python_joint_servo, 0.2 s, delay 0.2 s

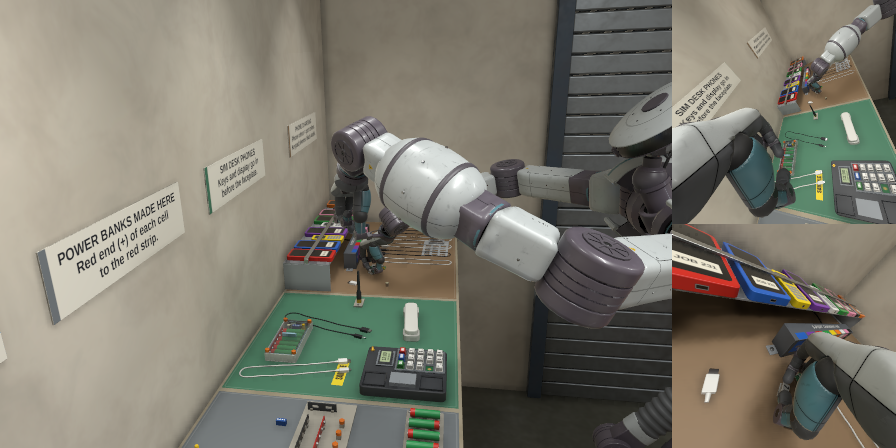R joints 113 52 -97 86 49 -78 93, 861 -430 8, 0 0 -100, 64 -77 0, 4, tips 24 40 133, 27 75 136, 9 55 85. L joints 133 50 -81 82 112 -77 -25, 799 248 383, 0 0 -100, -50 87 0, 10, tips 24 -37 133, 26 -80 136, 9 -55 93. Torso joints 415. Base. Camera 599 1330 773, 20 -93 -31, -98 -20 -4
right.servo_j([1.976, 0.916, -1.688, 1.509, 0.861, -1.360, 1.621])
right.gripper.move(0.004)
right.move_thumb(0.024, 0.040, 0.133)
right.move_index(0.027, 0.075, 0.136)
right.move_middle(0.009, 0.055, 0.085)
left.servo_j([2.324, 0.876, -1.411, 1.430, 1.962, -1.353, -0.439])
left.gripper.move(0.010)
left.move_thumb(0.024, -0.037, 0.133)
left.move_index(0.026, -0.080, 0.136)
left.move_middle(0.009, -0.055, 0.093)
torso.move(0.415)
base.move(0.000, 0.000, 0.000)

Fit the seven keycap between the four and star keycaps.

right.servo_j([2.024, 0.933, -1.698, 1.568, 0.883, -1.370, 1.584])
right.gripper.move(0.000)
right.move_thumb(0.025, 0.044, 0.132)
right.move_index(0.028, 0.071, 0.133)
right.move_middle(0.009, 0.055, 0.080)
left.servo_j([2.324, 0.877, -1.410, 1.431, 1.962, -1.353, -0.439])
left.move_index(0.026, -0.080, 0.135)
left.move_middle(0.009, -0.054, 0.092)
